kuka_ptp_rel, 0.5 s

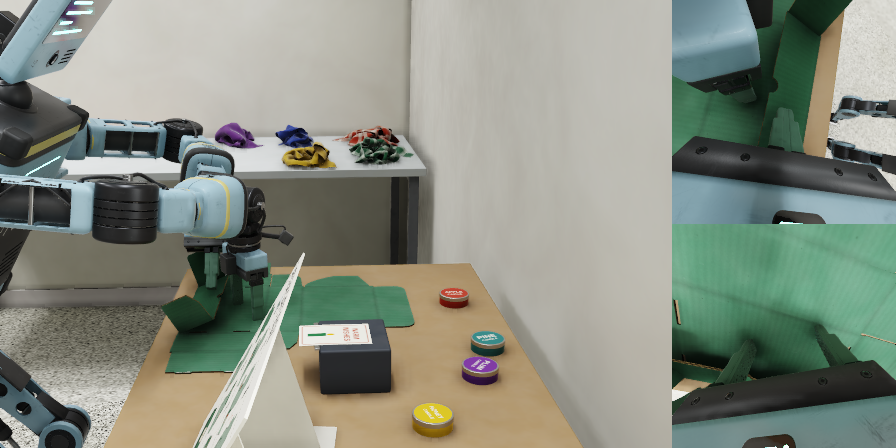R joints 117 10 -100 78 88 -78 37, 545 -13 15, 1 1 -100, 51 -86 0, 83. L joints 112 40 -97 111 91 -48 -22, 466 49 40, 2 -56 -83, -100 -3 -1, 0. Torso joints 359. Base. Camera 730 -1390 582, -1 96 -28, 100 0 -1

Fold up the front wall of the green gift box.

R: PTP_REL {A1 0.10, A2 0.02, A3 0.02, A4 0.15, A5 0.00, A6 -0.06, A7 0.13}
R: GRIP(84.0)
L: PTP_REL {A1 7.45, A2 -0.71, A3 -2.88, A4 19.06, A5 -13.26, A6 -8.66, A7 25.01}
SET_base({forward 0.3, left -0.1, turn_left -0.02})
